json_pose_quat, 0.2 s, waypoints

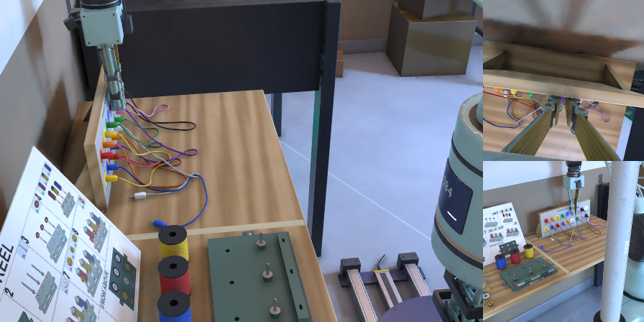R 855 -344 135, -1 0 -100, 2 -100 0, 11. Base. Camera 649 902 766, -6 -83 -56, -100 9 -2
{"arm": {"position": [0.855, -0.344, 0.135], "rotation": [0.000, 1.000, 0.012, -0.005], "gripper": 0.011}, "base": [0.000, 0.000, 0.000]}

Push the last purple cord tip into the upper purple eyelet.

{"arm": {"position": [0.857, -0.344, 0.135], "rotation": [0.000, 1.000, 0.013, 0.000], "gripper": 0.000}, "base": [0.000, 0.000, 0.001]}
